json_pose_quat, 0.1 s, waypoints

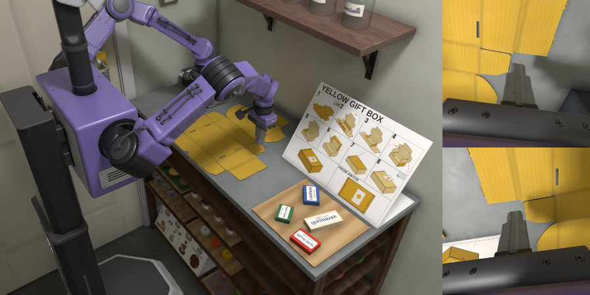R 567 -162 83, -1 0 -100, -2 100 0, 0. L 561 188 83, -1 0 -100, -2 100 0, 0. Base. Camera -228 -1040 980, 46 64 -62, 82 -58 1
{"right": {"position": [0.567, -0.162, 0.083], "rotation": [0.006, 0.009, -1.000, -0.002], "gripper": 0.000}, "left": {"position": [0.561, 0.188, 0.083], "rotation": [0.005, 0.010, -1.000, 0.001], "gripper": 0.000}, "base": [0.000, 0.000, 0.000]}

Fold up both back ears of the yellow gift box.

{"right": {"position": [0.587, -0.162, 0.060], "rotation": [0.000, 0.012, -1.000, -0.003]}, "left": {"position": [0.579, 0.191, 0.060], "rotation": [0.000, 0.010, -1.000, 0.000]}}
